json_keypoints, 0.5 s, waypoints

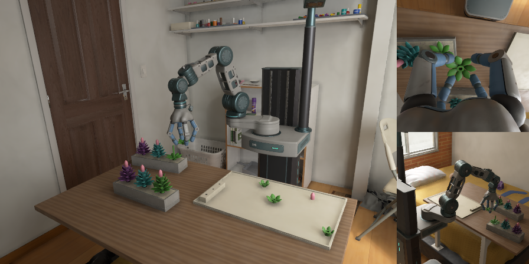R 449 -258 165, 0 6 -100, 61 79 4, 56, tips 0 -38 158, 38 0 158, 0 37 158, -39 0 158. Base. Camera 1450 539 601, -78 -55 -30, -57 82 -4
{"arm": {"points": [449.3, -265.0, 284.5, 425.7, -288.1, 163.0, 472.1, -227.9, 166.4], "thumb": [0.0, -38.1, 157.5], "index": [37.5, 0.0, 157.5], "middle": [0.0, 36.9, 158.0], "ring": [-38.8, 0.0, 157.9]}, "base": [0.0, 0.0, 0.000]}

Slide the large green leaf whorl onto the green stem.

{"arm": {"points": [453.9, -326.4, 277.8, 434.1, -344.8, 157.0, 471.3, -296.4, 159.0], "thumb": [0.0, -35.3, 156.9], "index": [36.5, 0.0, 156.8], "middle": [0.0, 33.5, 157.3], "ring": [-34.9, 0.0, 157.3]}}
